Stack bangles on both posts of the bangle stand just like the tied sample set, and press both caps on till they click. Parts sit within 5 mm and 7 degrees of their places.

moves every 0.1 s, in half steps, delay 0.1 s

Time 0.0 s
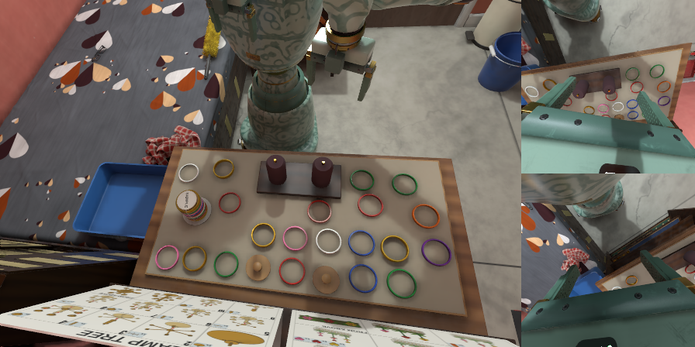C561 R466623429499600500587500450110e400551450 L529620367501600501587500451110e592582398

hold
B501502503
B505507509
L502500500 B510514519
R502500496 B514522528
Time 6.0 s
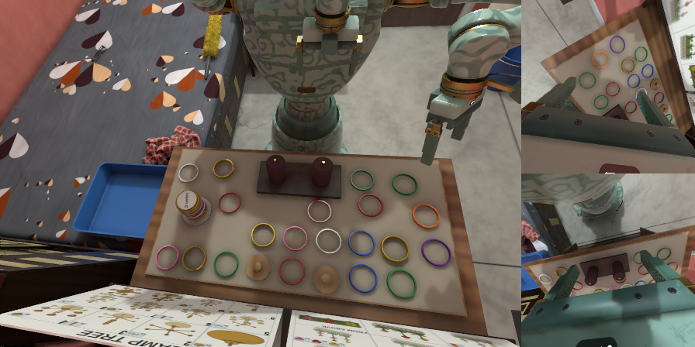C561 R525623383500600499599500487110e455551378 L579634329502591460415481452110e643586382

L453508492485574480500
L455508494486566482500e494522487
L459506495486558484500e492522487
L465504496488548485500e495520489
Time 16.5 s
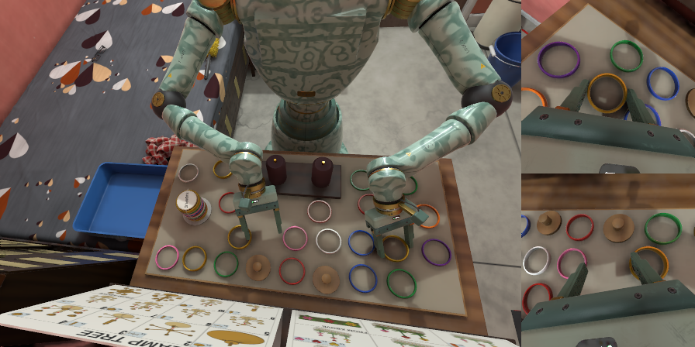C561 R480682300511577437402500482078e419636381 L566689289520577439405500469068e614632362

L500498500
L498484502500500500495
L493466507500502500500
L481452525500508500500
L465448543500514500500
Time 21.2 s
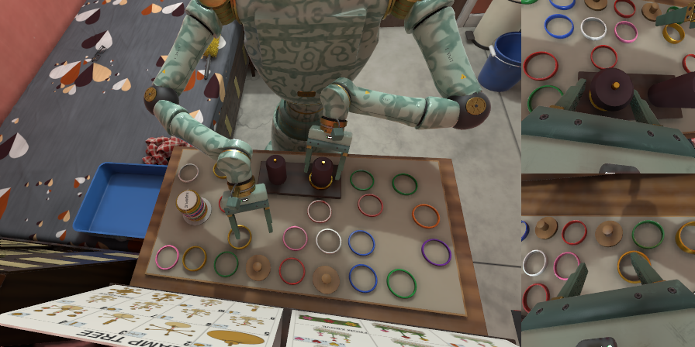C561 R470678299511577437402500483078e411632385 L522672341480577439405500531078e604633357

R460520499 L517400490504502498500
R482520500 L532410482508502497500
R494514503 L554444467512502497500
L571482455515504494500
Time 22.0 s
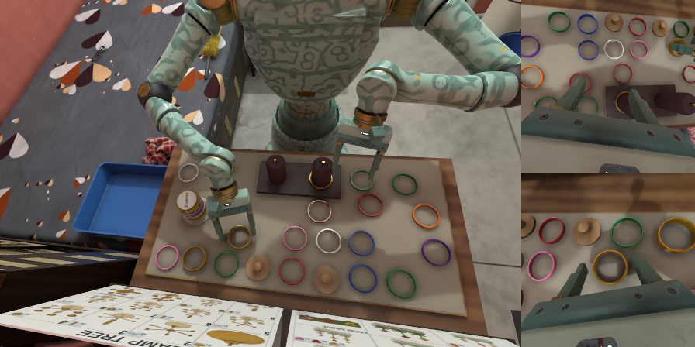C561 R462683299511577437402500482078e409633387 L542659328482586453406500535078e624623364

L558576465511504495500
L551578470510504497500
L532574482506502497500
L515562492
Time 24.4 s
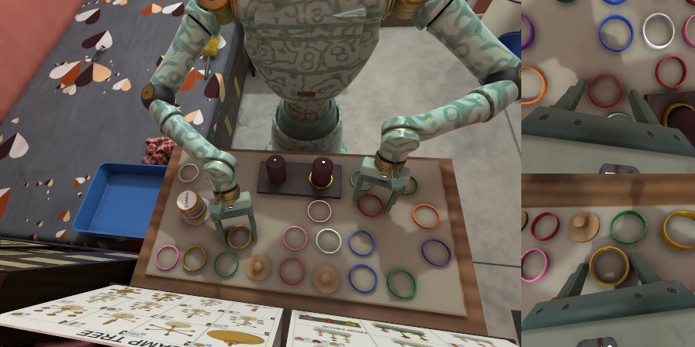C561 R463688299511577437402500483077e410635388 L555684320484591461407500538078e629631372

R500498502500500500500
R500498500
R500496500500500500495
R502482502
R505464507
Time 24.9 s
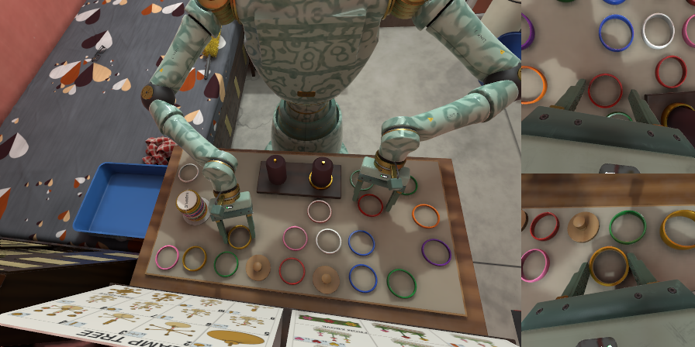C561 R463686299511577437401500483067e410635388 L555685320484591461407500538078e629631372

R513450525
R526444543500502500500
R535442558
R545442569500502500500
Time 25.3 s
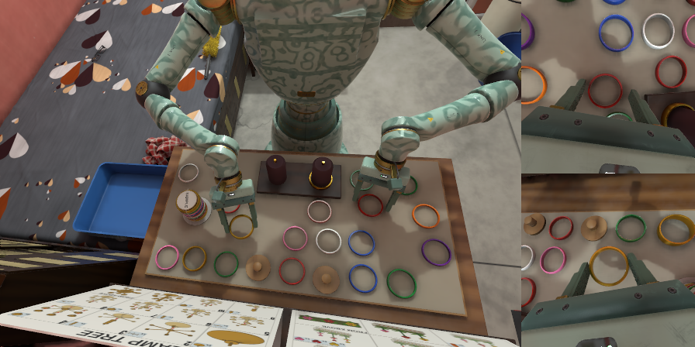C561 R467675307510576436401500484067e407632389 L555684320484591461407500538078e629631372

R548444575502504500500
R548444577
R548444577500504500500
R548446577
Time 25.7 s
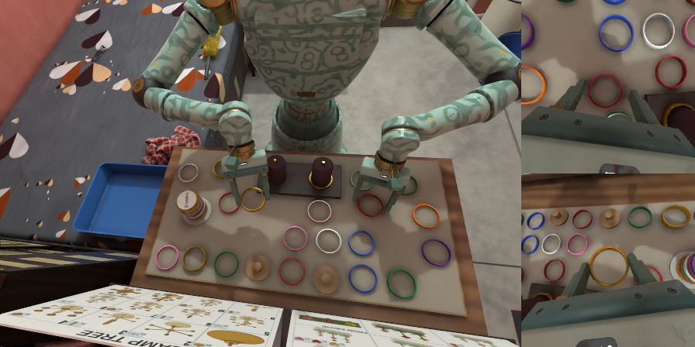C561 R478663325509576436401500487067e407629387 L555685320484591461407500538078e629631372

R548448579502504502500
R550454578502504502500
R545470571
R538488560500502500500
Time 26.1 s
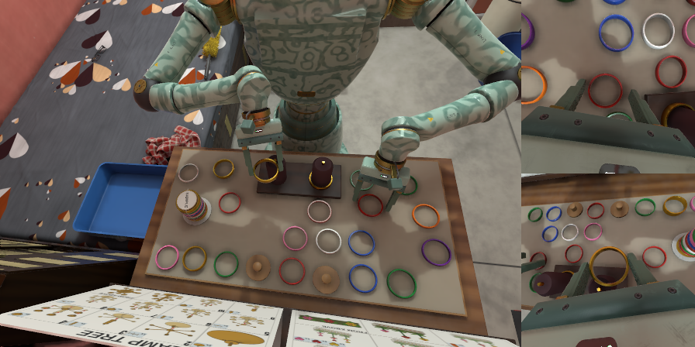C561 R487655338507576436401500489067e412626381 L555685320484591461407500538078e629631372

R525502539
R515508522
R505506511
R503502506
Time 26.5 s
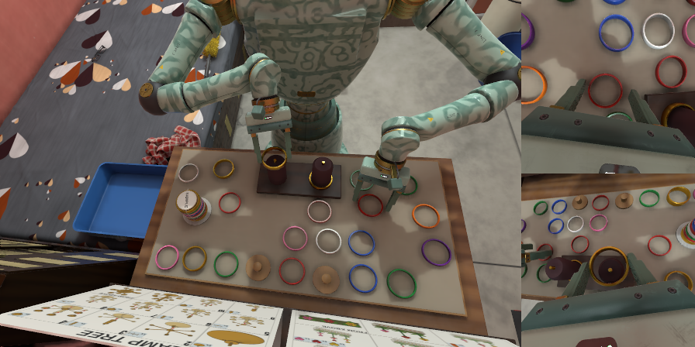C561 R490656344507576436401500489067e415626379 L555685320484591461407500538078e629631372

R500500502
hold
R500502500
R500512504500502500500 L502502502
R501524506 L504504501
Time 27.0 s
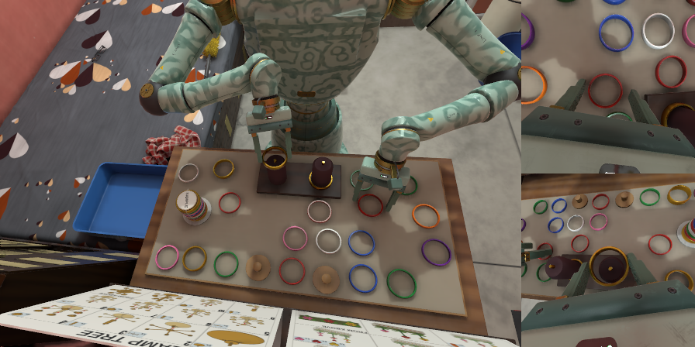C561 R490656344507577436401500489067e416627379 L555684320484591461407500538078e629631372

R499538506 L504508501
R498550502 L500508502
R500564502 L500508502
R500570502 L500508502
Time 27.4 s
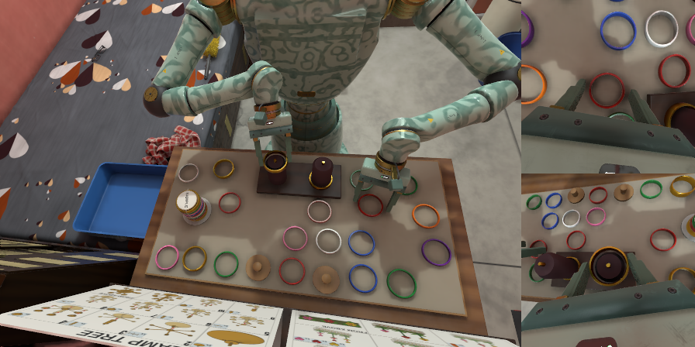C561 R490665345506577436400500490067e415634382 L555686321484591461407500538078e629631373

R500570502 L500510500
R500562502 L498510500
R498550502 L500508500
R498538502 L500504502
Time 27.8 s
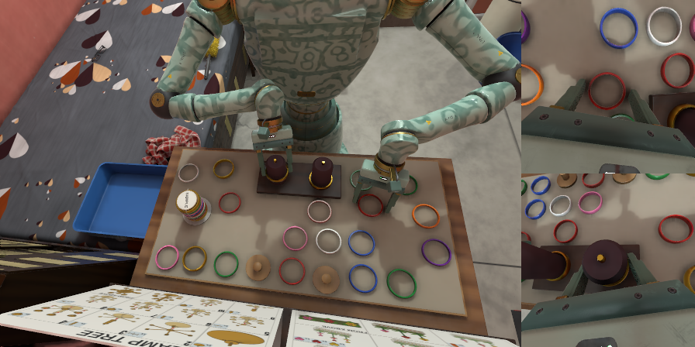C561 R490680345506577436400500490067e415640386 L555688321484591461407500538078e629632373

R500524502 L500502502
R500512500
hold
hold
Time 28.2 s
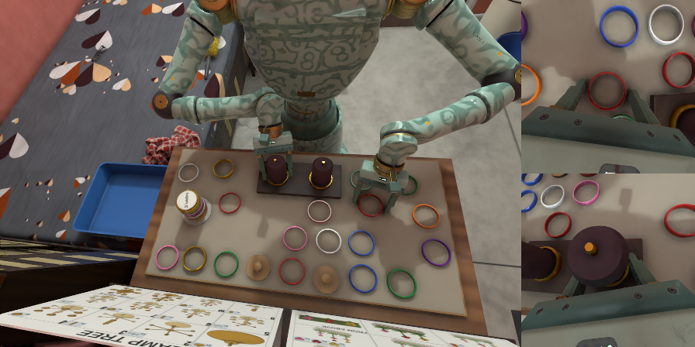C561 R490684345507577436400500490067e415641387 L555689321484591461407500538078e629633373

hold
R500498502500500502510 L500500500500500500486
hold
R500498500500500500500
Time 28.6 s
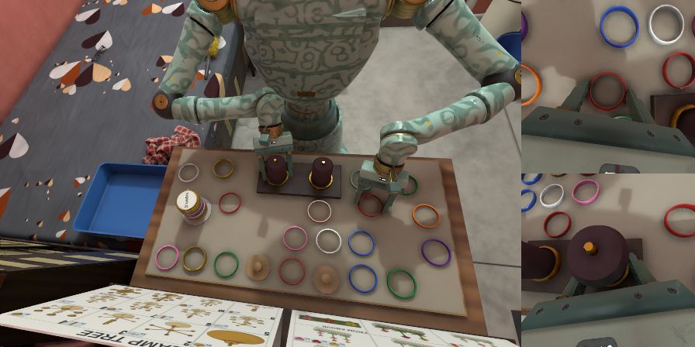C561 R490684345506577436401499490067e415641387 L555689321484591461407500538067e629633373

R500500500
L500498502500500500495
hold
R500488500 L500488502
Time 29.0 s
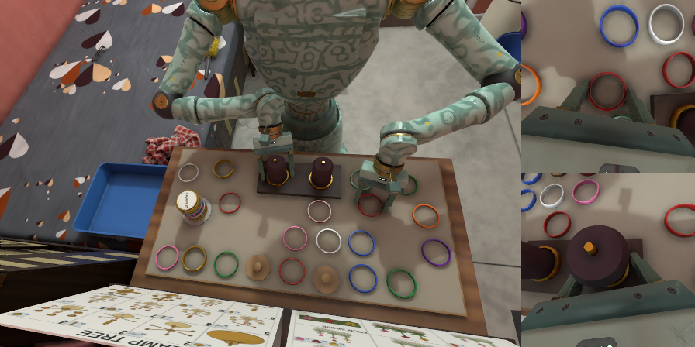C561 R490684345506577436400500490077e415641387 L555689321484591461407500538067e629633373

R500470498 L498472502
R502454484 L491452507
R505444461502498500500 L478436515500498500500
R508442436504498500500 L461426523
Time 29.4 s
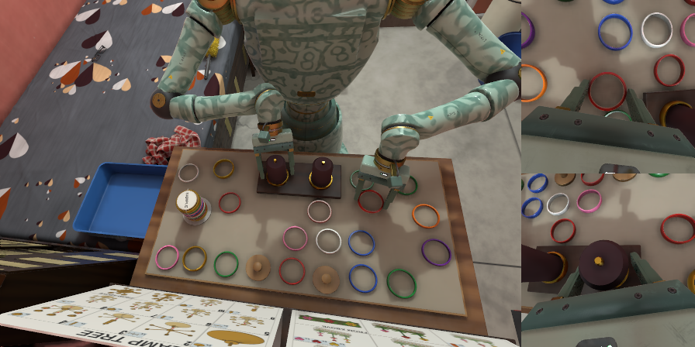C561 R491676341506577436401500490077e416637384 L553680322484590461407500537067e629629371

R512444418506498501500 L446422533502496500500
R512460404506496501500 L438422540
R513480398506496499500 L437422542500496500500
R513500394506496499500 L431430543500496500500
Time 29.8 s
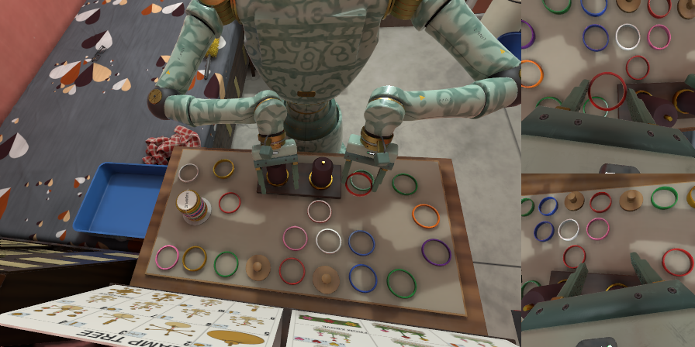C561 R493668321507580440401500488077e421629376 L541664330485590460406500535067e621623362

R513514394506496499500 L423440548502496500500
R513524394504496500500 L423460548502496500500
R513524394504498500500 L433482543500496500500
R513524394504498501500 L452502532
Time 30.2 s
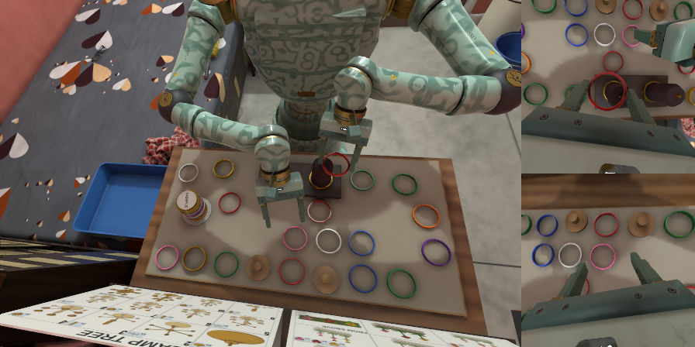C561 R496673296508583445401500485077e432628370 L525656340487591460405500531067e605616352

R515526393504496501500 L472512520
R512530406504496501500 L487512510
R509534428
R505536455 L498500502500500500500
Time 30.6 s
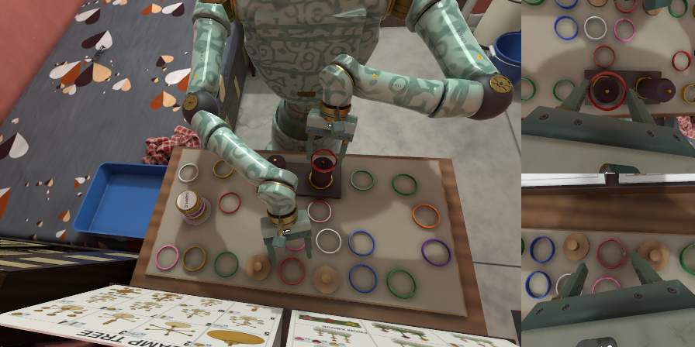C561 R499678279509585449401500483077e451626365 L522658341486591460405500531067e600616350

R502532480498500500500
R499522494
hold
hold
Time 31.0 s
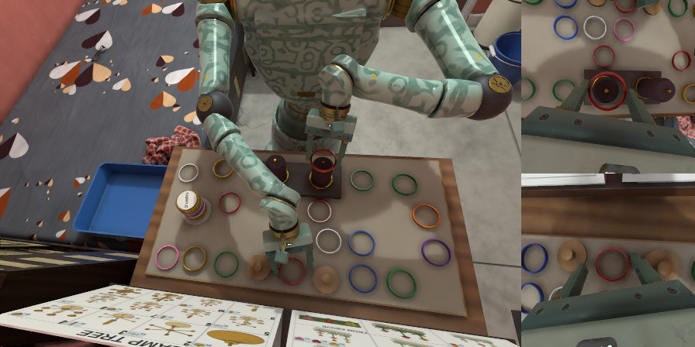C561 R499683276509585448401500483077e455627365 L522658341487591460405500531067e600616350

hold
R496504499 L502510502
R494506497 L502522502
R496508499500498500500 L502534502
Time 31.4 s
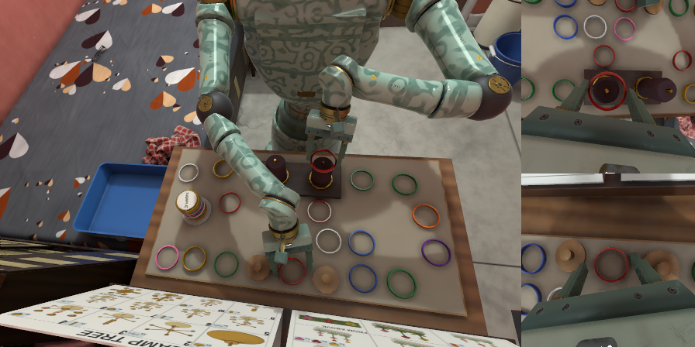C561 R498684276509585448401500483077e456627365 L523660341487591460405500531067e601618351

R498508500 L500544502e501542512
R500510502 L500556502
R500510502 L500562500
R500508502 L500560500
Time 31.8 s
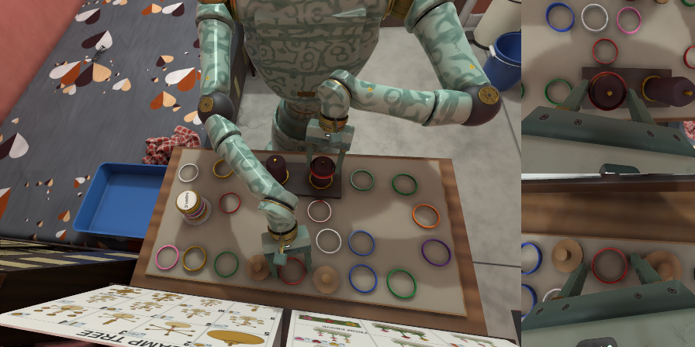C561 R498686276509585448402500483077e456628366 L523671341487591460405500531067e601627354

R500508500 L500554502
R500506500 L500544502
R500504502 L500534502
R500502502 L498520502
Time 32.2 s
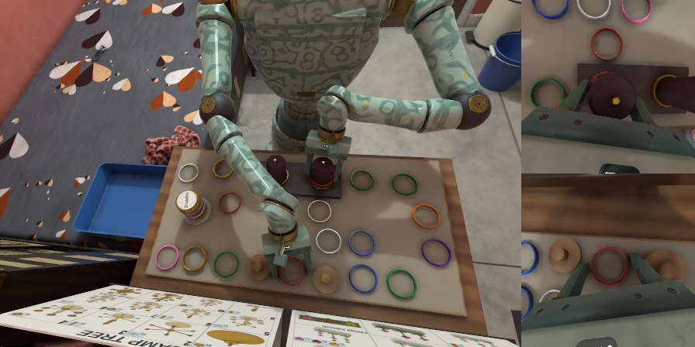C561 R498687276509585448402500483077e457629366 L523681341487591460405500531067e602634357

L500510500
hold
L500500502
R500500500500500500486 L500500502500498500511
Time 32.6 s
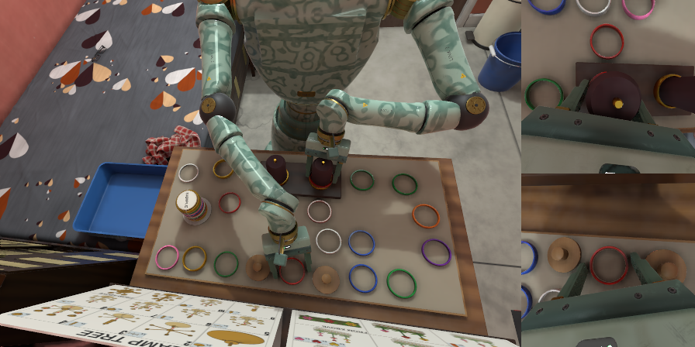C561 R498688276509585448402500483077e457629366 L523682341487591460405500531067e602635357

hold
L500500500500500500500
R500498502
R500494502 L500496502
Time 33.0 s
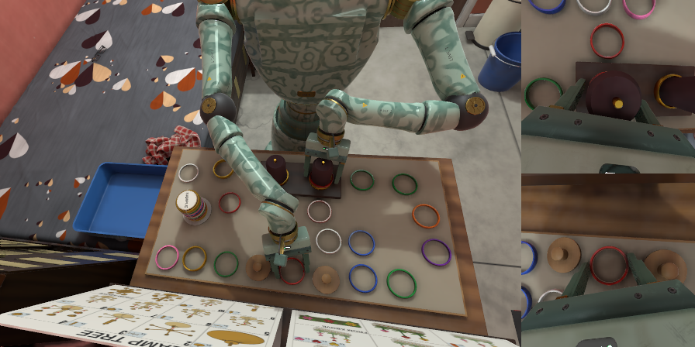C561 R498688276509585448402500483068e457629366 L523683341487591460405500531078e602635357

R500480504500500500495 L500480502
R499464510 L500460500
R496452533500502500500 L500440502
R493448557 L500422502
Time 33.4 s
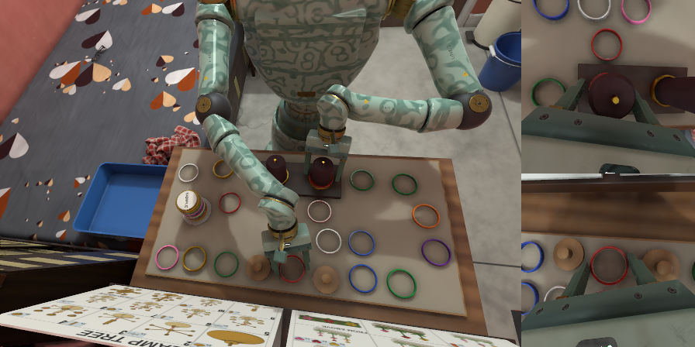C561 R498682279509585448401500483068e451628366 L523675341487591460405500531078e602630355

R490450580500502500500 L504406501
R489454592502502500500 L512402501
R488456600502502500500 L538414497500504500500
R489456602502504500500e436484518 L564436494500506500500e567464518
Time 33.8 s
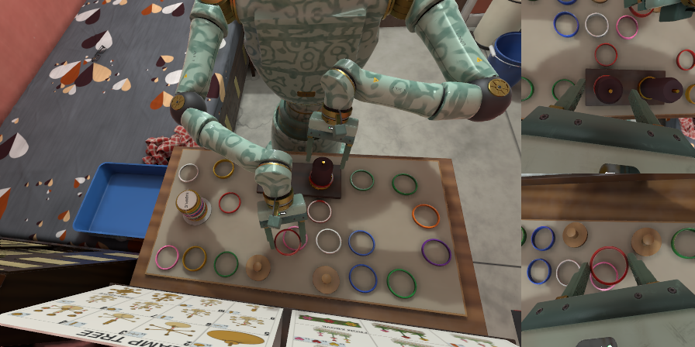C561 R496671297508584447401500485068e434628370 L526657341486590460405500532078e605616352

R490456602 L586474491502508500500
R490456602504502501500 L596508490502510498500
R488456600504502501500 L598532492500510498500
R488456600502504502500 L596540492498510500500
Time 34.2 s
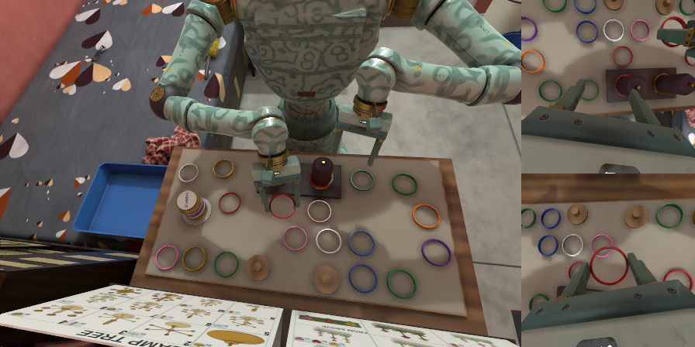C561 R493662318507584447401500487068e423623373 L545656339483591461408500538078e625618363

R489460602 L596544492500510500500
R491464602502504502500 L596544492500510500500
R491478590 L596544490500508498500
R491492574 L594544490498508498500
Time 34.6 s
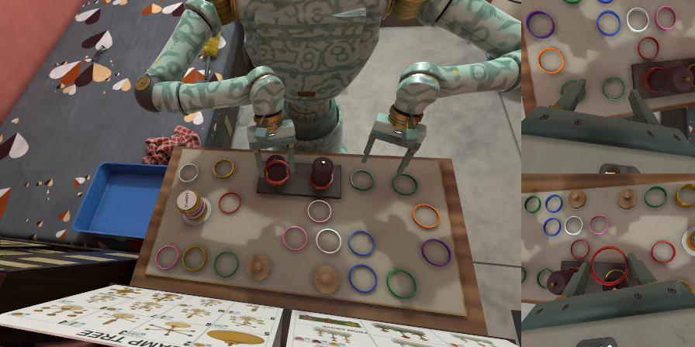C561 R491655338506584446401500489068e417617375 L565666337481591463411499545078e643619383

R494504549 L590548491498510500500
R498508529502502500500 L582554494500508500500
R499508512 L554560495500506500500
L524560499
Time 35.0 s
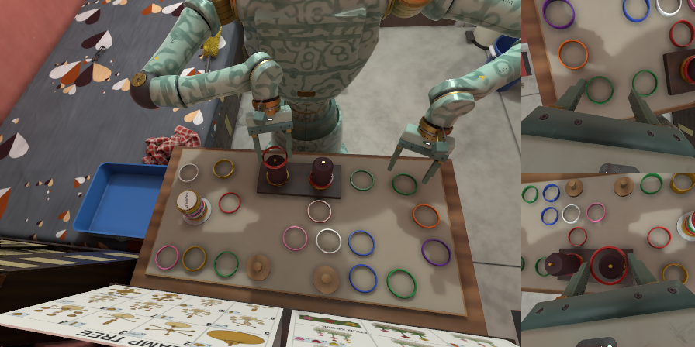C561 R490656345506585447401500490068e416616375 L581679336478591464414500550078e651614396

L506546501
L500528502
L500512500
hold
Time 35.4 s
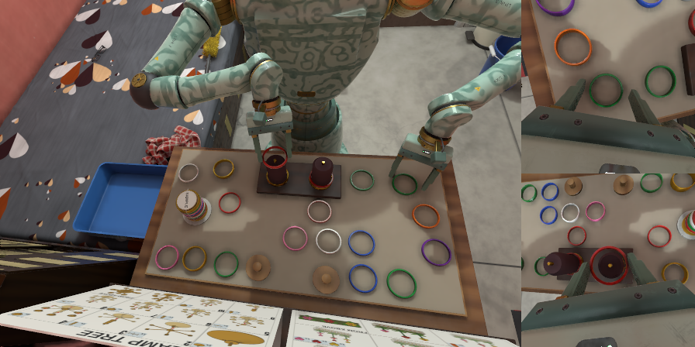C561 R490656345506585448401500490068e416616375 L581684336478591464414500550078e650617397

L498500502
L498500502
R500500502
R500510502 L500502502
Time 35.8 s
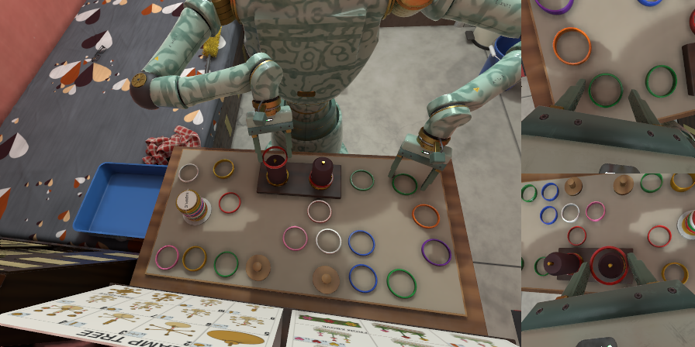C561 R490656345506585448401500490068e416616375 L581684336479591464413500550078e650617397

R498522502 L500504502
R498534500 L500508502
R498544500 L500508502
R500556502 L500510502
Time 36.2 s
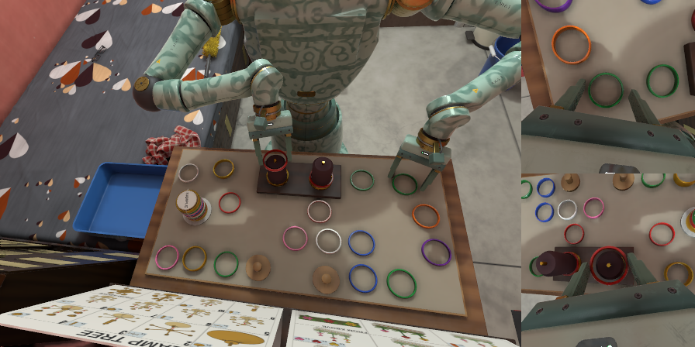C561 R490665345505585448401500490068e415621377 L581686336478591464414500550078e650617397

R500562502 L502510500
R500562500 L502510500
R500556502 L500510502
R500544502 L498508502
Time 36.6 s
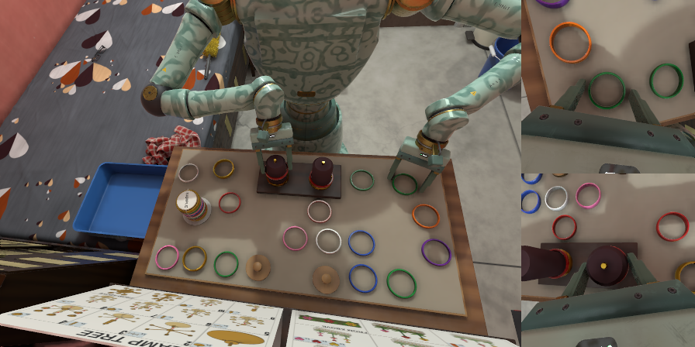C561 R490676345505585448401500490068e416630380 L581688336479591464413500550078e650618396

R500532502 L500506500
R498520500 L500502500
R498510500
R500504502
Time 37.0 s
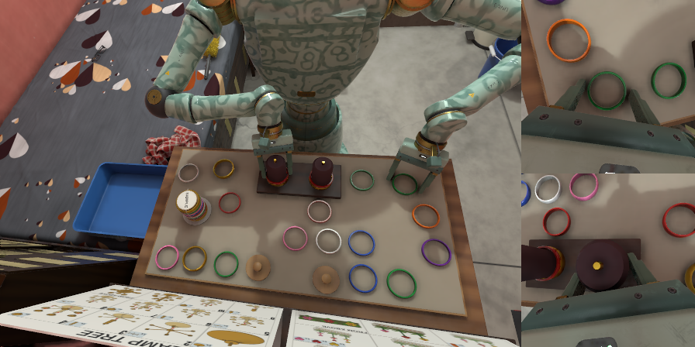C561 R490681345506585448401500490068e415633382 L581689336478591464413500550078e650619396

hold
L500500500
R500498500500500502510 L500500500500500500486
hold
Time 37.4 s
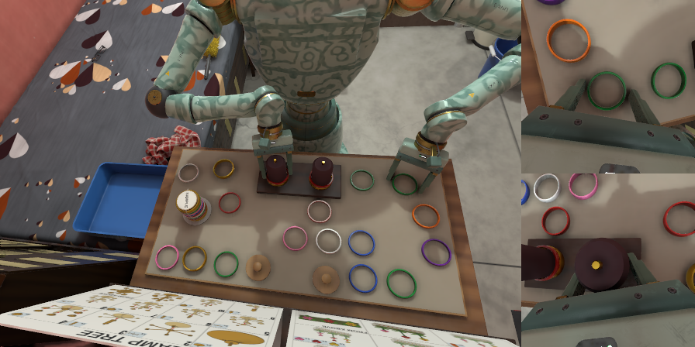C561 R490681345505585448401499490078e416633382 L581689336478591464413500550068e650619396

R500498500500500500500
R500500502
R500496502 L500496502500500500495
R500480502 L496480502
R500460500 L490462501500498500500
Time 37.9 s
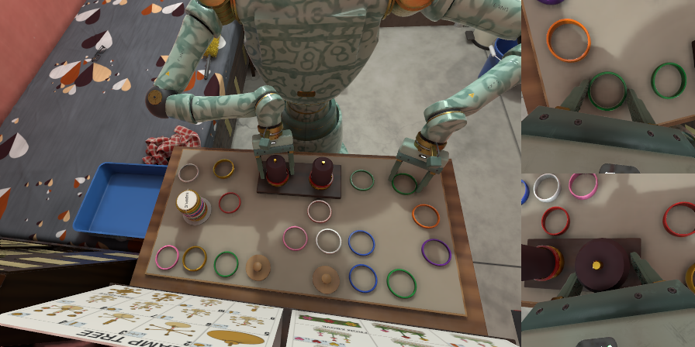C561 R490680345505585448401500490078e416632381 L581688336478591464413500550068e650618396

R498438496 L468450504500496500500
R495420493 L442446505500494500500
R490406481 L418446508500492500500
R480408466502498500500 L406446510500492500500
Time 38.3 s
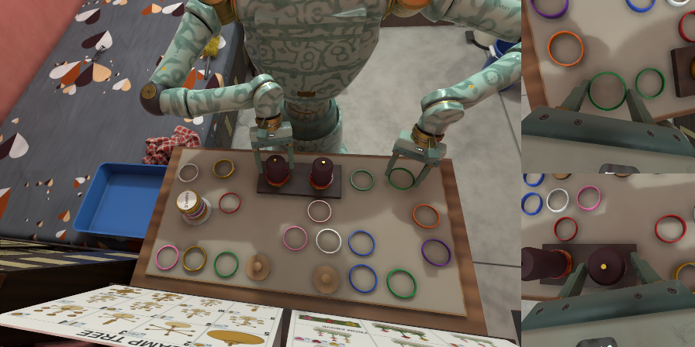C561 R490667344505585447401500490078e414622378 L573678337480591463412500547068e646621389

R467440442504498500500e479468507 L401448510500490500500
R454480421506498501500 L398448509500490500500
R448512410506498501500 L400448508500490498500
R446526408504498500500 L401448510502490498500
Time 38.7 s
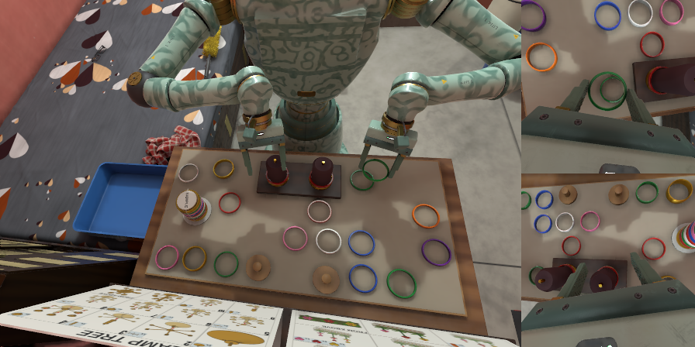C561 R482657331505587450401500488078e411618380 L552667339482590461409500541068e630626371

R446532408502496500500 L399448511502490500500
R444532408502496500500 L401452510500490500500
R446532408502498500500 L412468509500490500500
R446532410504498501500 L428484507500492502500
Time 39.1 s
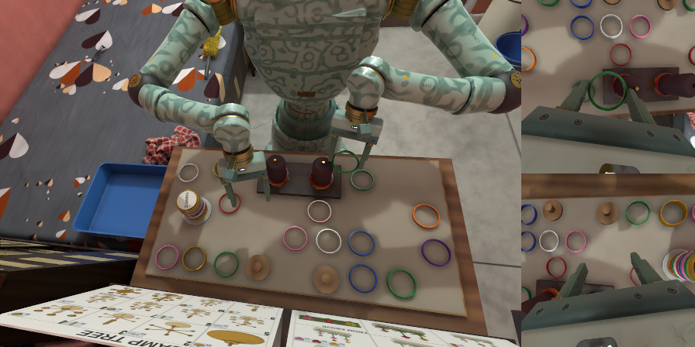C561 R471663311507588454401500486078e411622380 L532657340486591460406501534068e608620354

R448532410504496501500 L452498506
R446532410 L472506503500498502500
R446536410502498502500
R451540415502498502500 L496502502
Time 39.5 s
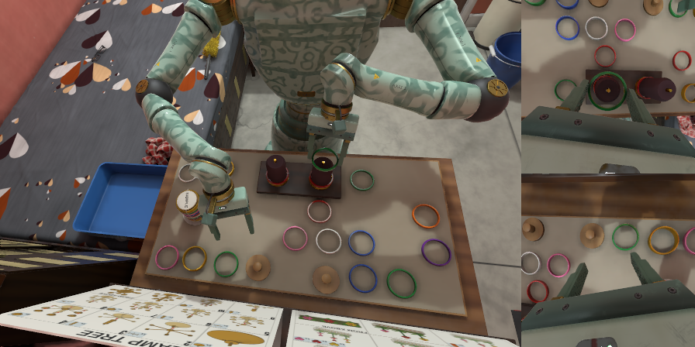C561 R460670292507590457401500484078e419624376 L522658341487591460405500531068e600620351

R466548440 L500500502
R480554468500500502500
R491548489
R498534498
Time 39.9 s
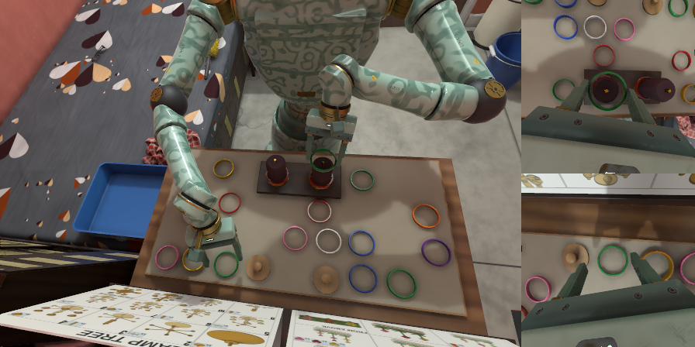C561 R454681281507591459401500483078e427626372 L522658341487591460405500531068e600620351

R498518502
hold
R500500500
hold
